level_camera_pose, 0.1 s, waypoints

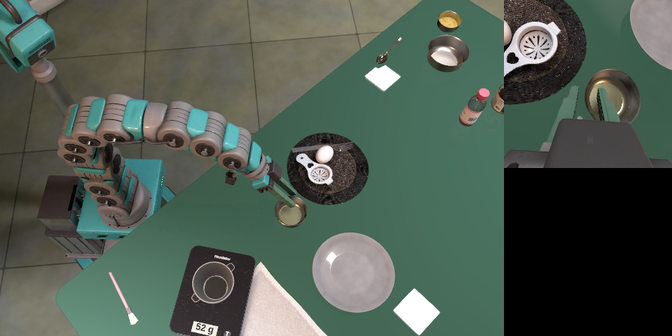R 57 1159 517, 58 79 -19, -11 -16 -98, 26. Camera 1945, -3 89 46, 100 4 0
R514790379558579481489484402026

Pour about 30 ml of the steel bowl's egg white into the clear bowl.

R515790379558579481489484402026
